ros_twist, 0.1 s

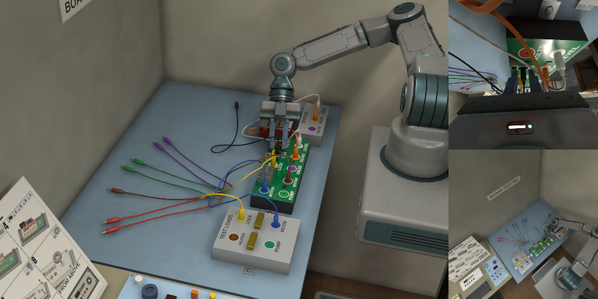R 409 -158 62, -11 64 -76, -99 -16 0, 22. Base. Camera 215 1172 1008, 21 -78 -58, -96 -26 1

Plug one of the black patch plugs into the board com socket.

twist: {linear: {x: 0.011, y: -0.063, z: 0.131}, angular: {x: 0.00, y: 0.00, z: 0.00}}
gripper: {position: 0.022}
cmd_vel: {linear: {x: 0.000, y: 0.000}, angular: {z: 0.00}}
